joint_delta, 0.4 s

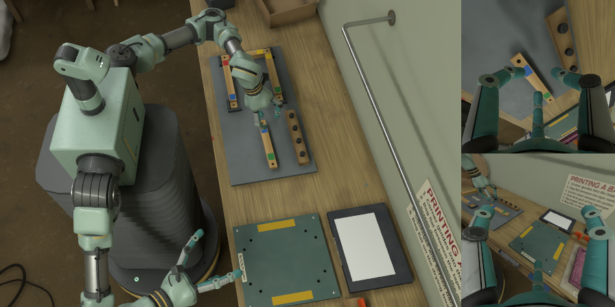R joints -8 47 58 128 -100 96 -117, 357 -381 286, 73 64 -25, 53 -76 -38, 142, tips 0 -82 147, 71 41 147, -71 41 147. L joints 73 45 -73 119 -147 109 46, 494 186 90, 28 -9 -96, 94 20 26, 49, tips 0 33 146, 28 -16 146, -28 -16 146. Torso joints 352. Base. Camera 465 -700 1347, -6 51 -86, 100 2 -6

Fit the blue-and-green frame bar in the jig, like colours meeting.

R500499502502501501501500 L543351437338569596458501t500500500i500500500m501500500 B500500500
